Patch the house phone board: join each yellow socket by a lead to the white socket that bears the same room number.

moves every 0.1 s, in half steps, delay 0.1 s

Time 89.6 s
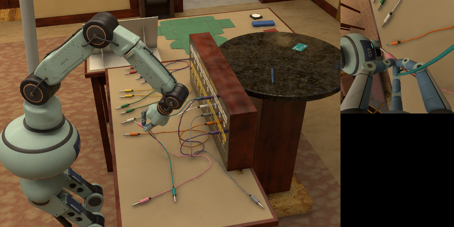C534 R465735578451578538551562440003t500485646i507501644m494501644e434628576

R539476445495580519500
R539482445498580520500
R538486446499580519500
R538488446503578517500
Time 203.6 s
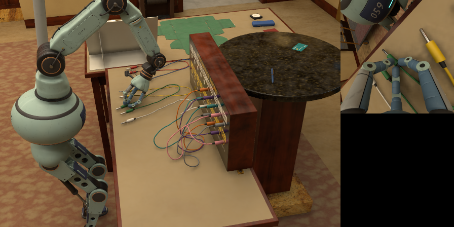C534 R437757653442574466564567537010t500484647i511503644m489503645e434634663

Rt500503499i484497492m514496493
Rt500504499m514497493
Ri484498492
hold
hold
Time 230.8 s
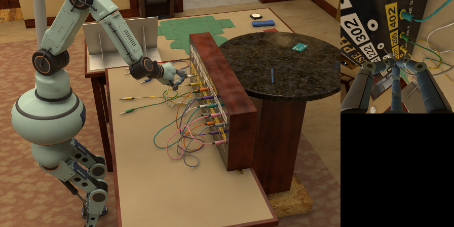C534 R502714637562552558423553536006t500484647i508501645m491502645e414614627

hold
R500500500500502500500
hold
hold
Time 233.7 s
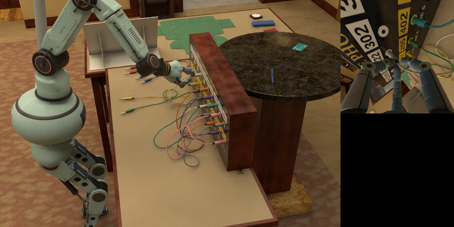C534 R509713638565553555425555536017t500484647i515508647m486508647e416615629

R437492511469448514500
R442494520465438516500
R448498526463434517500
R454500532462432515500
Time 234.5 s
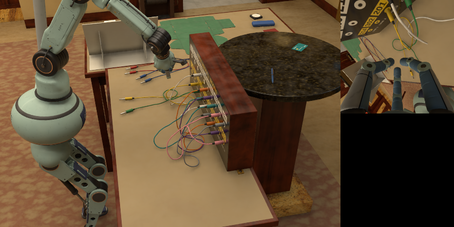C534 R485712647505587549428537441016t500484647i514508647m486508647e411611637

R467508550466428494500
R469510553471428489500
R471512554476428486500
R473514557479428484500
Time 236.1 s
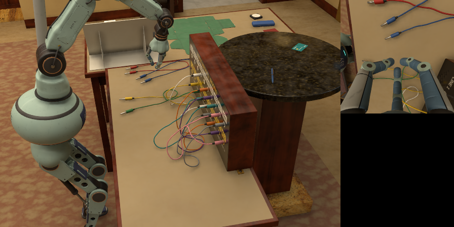C534 R471729695475596508595526484016t500484647i514508647m486508647e420619664

R513542557494432529500
R513546557489434532500
R511552551485440530500
R506558543483448526500
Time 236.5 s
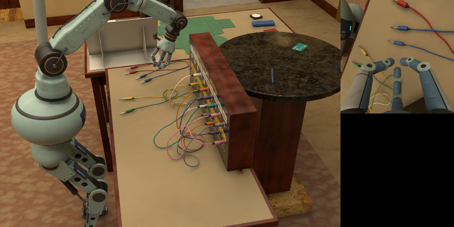C534 R473737707454588486582548530016t500484647i514508647m486508647e434642680

R502554527485462518500
R496546514490476511500
R495528503
R497516499
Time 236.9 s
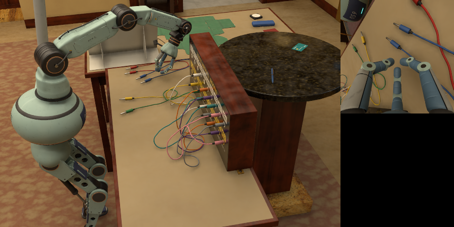C534 R474748713449578463562563547016t500484647i514508647m486508647e438666692

R499506498500500500500
hold
hold
hold
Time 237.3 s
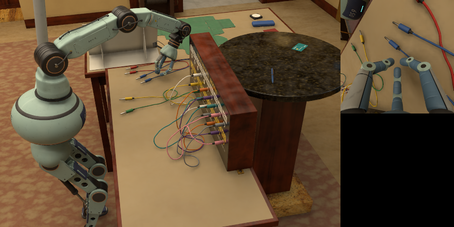C534 R473750713450577462561563547016t500484647i514508647m486508647e438667692

hold
R486500496
R469502495
R456508496
R453518495499500498500
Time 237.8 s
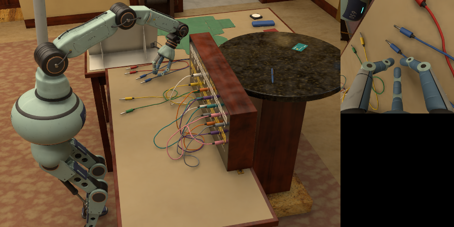C534 R469751712450577462561563547016t500484647i514508647m486508647e437663692

R463528496
R477534497
R492528498
R499516498
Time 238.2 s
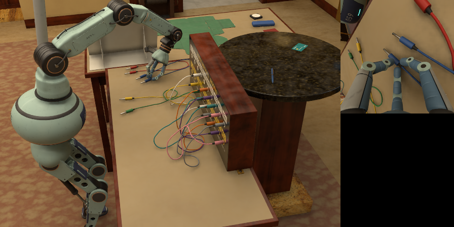C534 R462757711450578461562563547015t500484647i513507646m487507646e435659693

R500510500
Ri501504501
R499508498i501505502m499505502
Rt500501500i502506502
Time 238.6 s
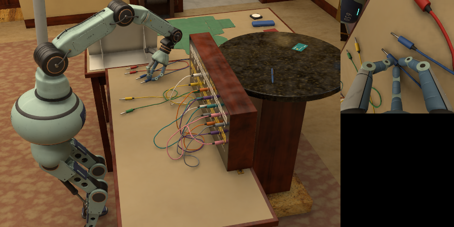C534 R462757711450578461562563547013t500484647i513504645m487504645e435659693

Ri502507502m498506502
Ri490497497m510497497
Ri479492489m521492489
Ri481493490m519493490
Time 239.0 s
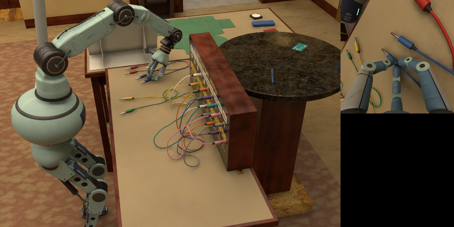C534 R462757711450578461562563547009t500484647i509504645m490504645e435659693

Ri485495492m515494492
Rt500504499m514497493
hold
hold
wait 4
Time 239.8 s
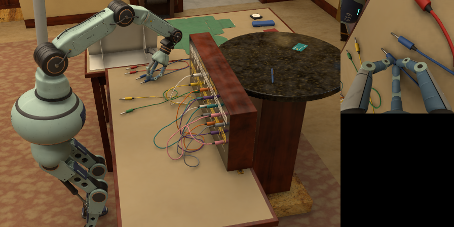C534 R462758711450577461562563547007t500482648i508501644m492501644e436660693

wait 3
R500488500502498499500
R501468497503496501500
R502438492504484502500
R505418485506470506500
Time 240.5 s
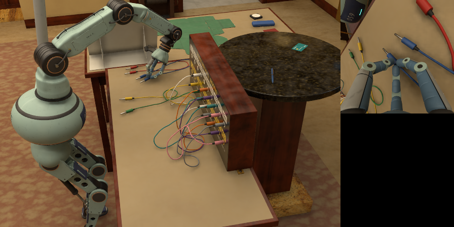C534 R462753711451578461560563549006t500484647i508501644m492501645e435657693

R508416479507450512500t500501500
R511432471508434518500
R510448466508424521500
R511462463506420522500i485497492
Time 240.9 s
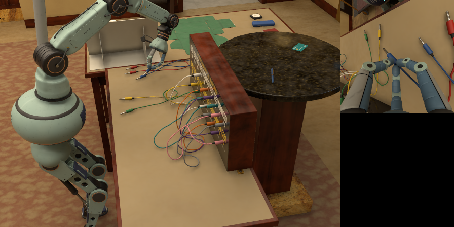C534 R464737705462576448529563572007t500483647i508501644m492501645e430646691

R513474462501420522500
R511480463498420524500
R511484463495420524500
R511486463492418521500
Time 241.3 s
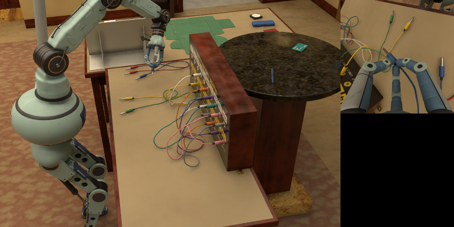C534 R468731696485572433472562573007t500483648i508501645m492501645e424638691

R511488463488420519500
R510488462486420520500
R510490462482420517500
R513492460480420514500
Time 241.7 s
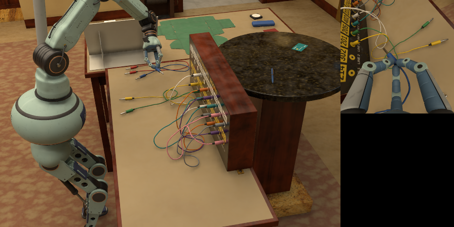C534 R471728688517566427428559537007t500483648i508501645m492501645e417628688

R518494459478420510500
R524496458479422508500
R537502453477422504500
R549510453478426501500
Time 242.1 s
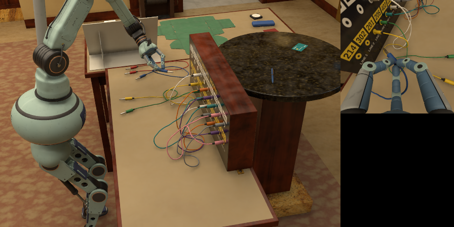C534 R477727679553558439418554480007t500483648i508501645m492501645e410619682

R564524455481438499500
R575532461487454498500
R570532473492472498500
R553524483496488498500
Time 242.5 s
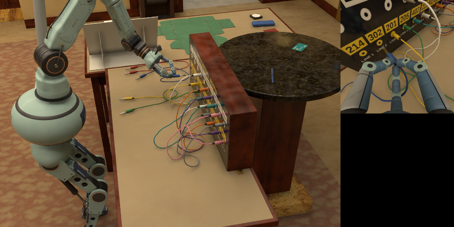C534 R491732671574552459434548443007t500483648i508501645m492501645e415619675

R534514491
R518508494
hold
R502500499
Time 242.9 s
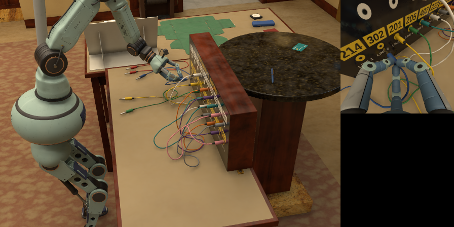C534 R497735669576551460436548440007t500483648i508501645m492501645e420623674

hold
hold
hold
R503500501502496499500
R504500502501492497500
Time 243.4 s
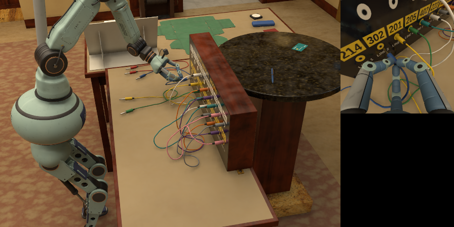C534 R498735669576551461436549440007t500483648i508501645m492501645e421623674

R505498501
R508498502500498500500
R514500504
R520500502
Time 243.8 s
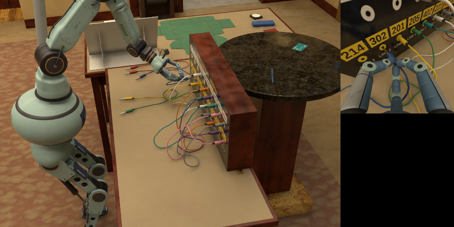C534 R499735670578551463439549438007t500483648i508501645m492501645e421623673

R523500503
R525498506
R526496508
R527496507
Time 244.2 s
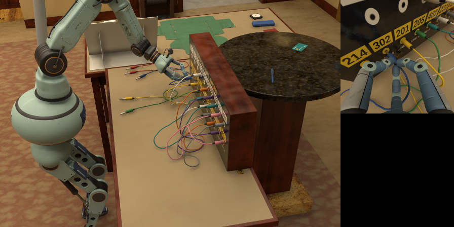C534 R504735671578551463439549438007t500484647i508502645m491501645e422625673

R527498507
R532498507m515495492
R528500504i485493491m515494491
R520500502
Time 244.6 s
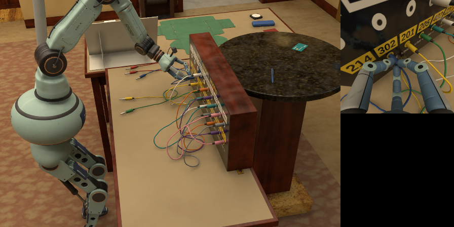C534 R508735672578551463438549438007t500484647i508505645m491504645e424626673

Ri485493491m515494492
hold
hold
R502502499i507502501m494503501
R492502498i508503501m493503501
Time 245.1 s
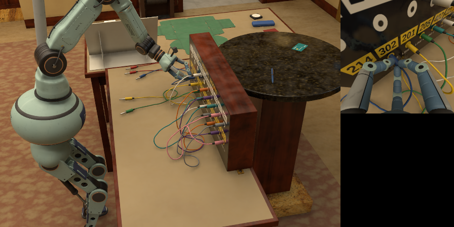C534 R508734672578551463438549438008t500484647i508506645m491506646e424626673

R491502496i509504502
R490498499i504502501m497502501
R482492506500502500500i500500501m500500501
R471484514501506502500i498499500m501499500
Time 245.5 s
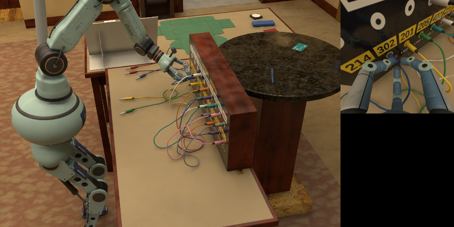C534 R507734671578551463439550438018t500484647i516509647m485508647e423625673

R456476528507518505500
R441468542514534508500
R437472551519550512500
R443480554524564514500
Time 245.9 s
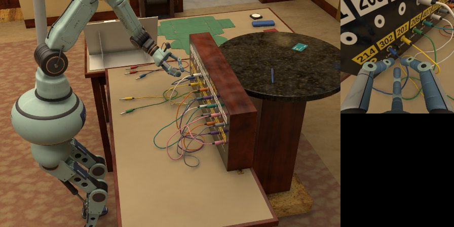C534 R498730677571555456430551450016t500485647i514508647m486508647e417621676

R451488554530572512500
R455494554534576510500
R460498551534576506500
R467502550533576501500
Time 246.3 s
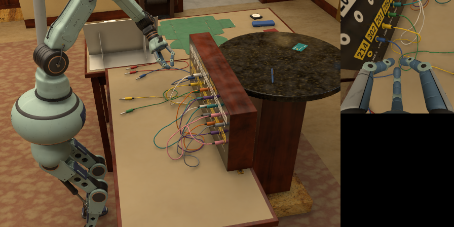C534 R486727688540571441413550501016t500485647i514508647m486508647e414622682

R471506549530576496500
R474508550527578491500
R476510551524578486500
R478514550518578483500
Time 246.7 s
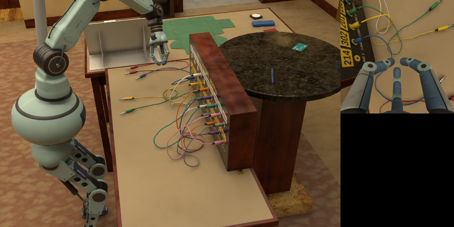C534 R478728699509583445432546557016t500485647i514508647m486508647e418627685

R479516552509580481500
R482518552502578480500
R484520556496578481500
R486524555491576484500
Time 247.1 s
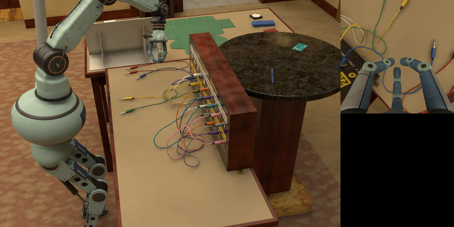C534 R473731710492587451483547587016t500485647i514508647m486508647e421634690

R486530552487576489500
R487538549482576492500
R488548542480570498500
R486554531483560503500
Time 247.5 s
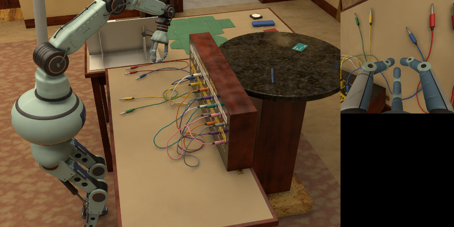C534 R469737722472583452535555575016t500485647i514508647m486508647e428650698

R487554517489542504500
R489548504493524504500
R492530498498510501500
R494518497
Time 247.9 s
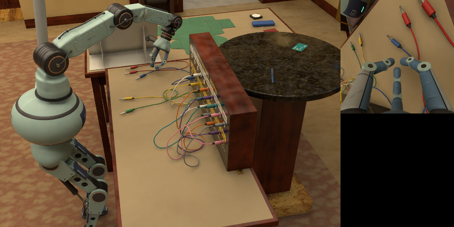C534 R466748726455578456555563554016t500485647i514508647m486508647e433667701

hold
R500502500500500500500
hold
hold
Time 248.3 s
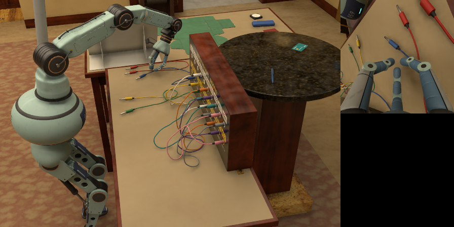C534 R465750726454578457556563553016t500485647i514508647m486508647e433668701

hold
R486500496
R470502492
R457508490
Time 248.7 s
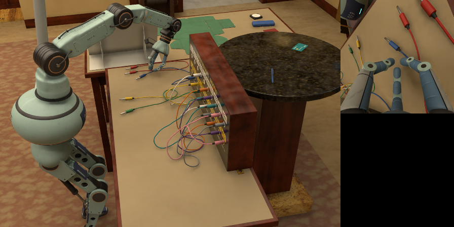C534 R463751725454578457556563553016t500485647i514508647m486508647e433666701

R453516488
R464528491
R478534494
R490528499
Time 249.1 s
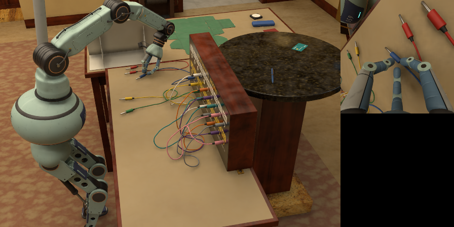C534 R455755723454578457557563553016t500485647i514508647m486508647e430659700

R498516501
Rm500502501
R499508498t500500499i501504501m501504501
Ri501505502m500505502
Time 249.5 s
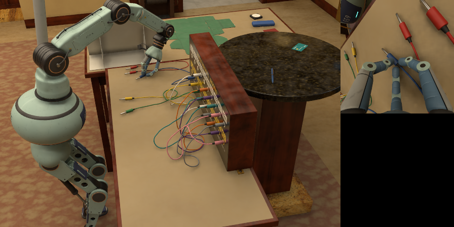C534 R454757723454578457556563553013t500484647i513504645m487504645e430660701

Ri501506502m500506502
Ri490497498m511497498
Ri479492490m522493489
Ri481493490m519494490
Rt500503499i485496492m515496492
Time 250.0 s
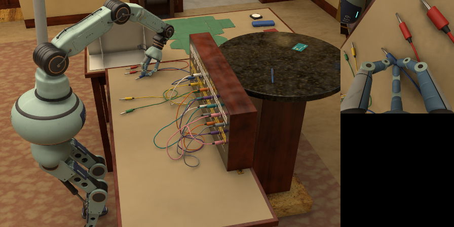C534 R454758723454578457556563553008t500482647i509501645m492501645e430660701

Rt500504499m514498493
R500504500500500500500
Rt500505498
hold
hold
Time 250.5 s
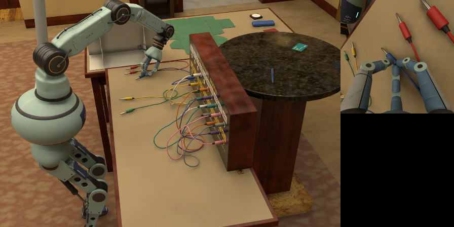C534 R454758723454577456556563553008t500482647i509501645m492501645e430661701

hold
R501488497
R501468495502504499500
R504440484502516496500
R509422467501528495500t500501500
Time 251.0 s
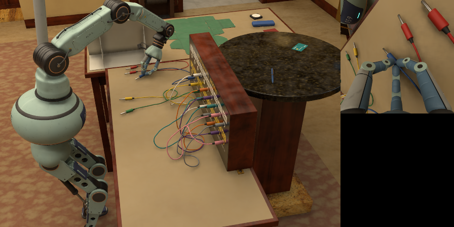C534 R454755723454578457557563553006t500484646i509501645m492501645e430658700

R516416449501544490500
R520424435502558487500
R519436429500564488500i485497492
R521444425497568488500
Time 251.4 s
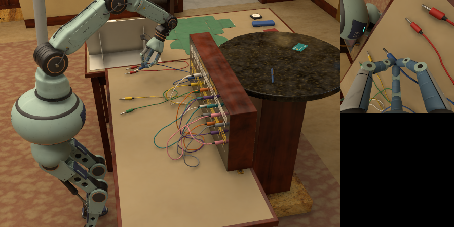C534 R457738713449582474575558533006t500484646i509501645m492501645e429641687

R522452422494570490500
R521458421492570491500
R521462421490570492500
R521466421488570495500
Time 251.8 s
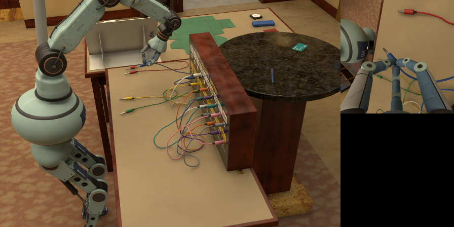C534 R461728698448586498585551489006t500484646i509501645m492501645e426627670

R520470423487570498500
R520472423488570500500
R520474423489570504500
R519474422488570507500
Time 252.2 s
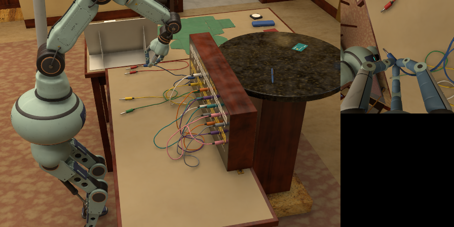C534 R466721681454587517567546442006t500484646i509501645m492501645e422619656

R521476421492570510500
R521478421494572513500
R520480423496572514500
R520480423499572514500
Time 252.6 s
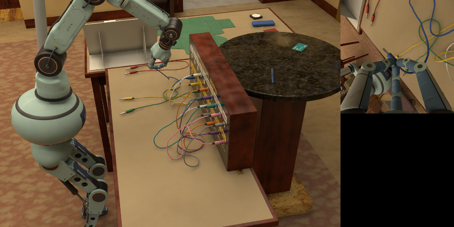C534 R470716665461586534524545414006t500484646i509501645m492501645e420617646

R518480424503572517500
R520482423507574517500
R519484426511572515500
R520484428513572514500
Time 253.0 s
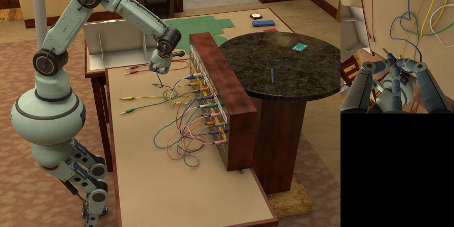C534 R475711649476581554470546417006t500484646i509501645m492501645e418616635

R522486431516572512500
R523490433518572510500
R527492435521574508500
R532494440522574506500
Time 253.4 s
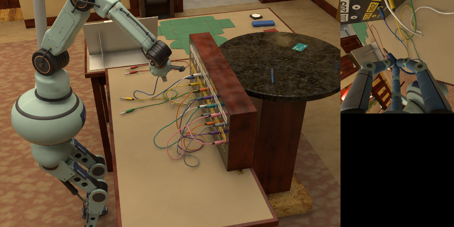C534 R481708634502572569428549451006t500484646i509501645m492501645e415615625

R538500446522572501500
R544506453522572499500
R555516468520564495500
R564524483516554495500
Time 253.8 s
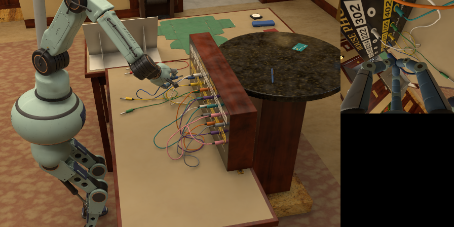C534 R490708622540561569414551505006t500484646i509501645m492501645e412614620

R558526501510536497500
R547524512505518497500
R529516513501506497500
R515510510
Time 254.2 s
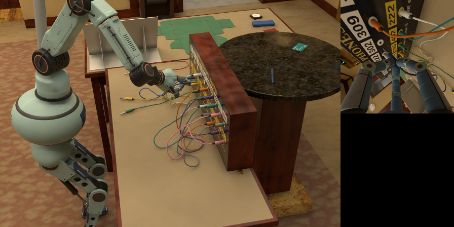C534 R503712620559554560420551533006t500484646i509501645m492501645e415617619

R505504504
hold
R500500500
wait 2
R504500502501502497500
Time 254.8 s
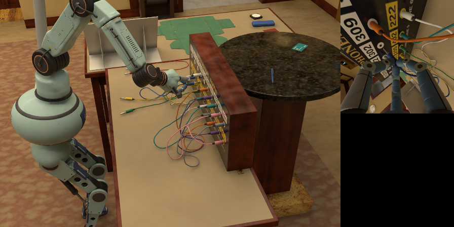C534 R505714621560554559421552533006t500484646i509501645m492501645e417618619

R507502505501504495500
R510502506
R514500504
R518500503
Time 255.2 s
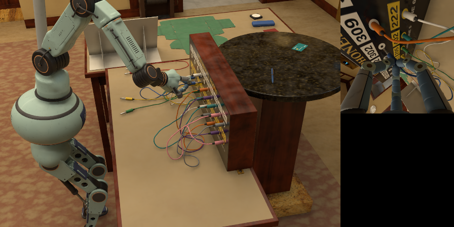C534 R507714622562552559423553535006t500484646i509501645m492501645e417618620

R521500504
R524498505
R525498504
R526498501
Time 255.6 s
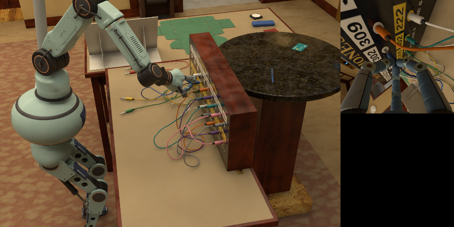C534 R511714623562552559423553535006t500484646i508502645m492501645e419620620

R528496500
R529498502
R530498503m514495492
R526500505i485493491
